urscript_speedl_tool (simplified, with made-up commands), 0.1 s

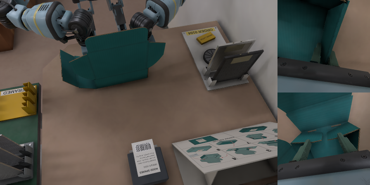R -202 712 567, 1 100 -1, -25 2 97, 75. L 12 765 622, 0 100 0, 97 0 25, 15. Base. Camera 799, 0 87 50, 100 0 0

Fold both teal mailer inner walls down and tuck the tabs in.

right: speedl(in_tool([0.000, 0.000, 0.000, 0.00, 0.00, 0.00]), a=5)
right: rq_move(82)
left: speedl(in_tool([0.000, 0.000, 0.000, 0.00, 0.00, 0.00]), a=5)
left: rq_move(255)
set_base([0.000, 0.000, 0.00])
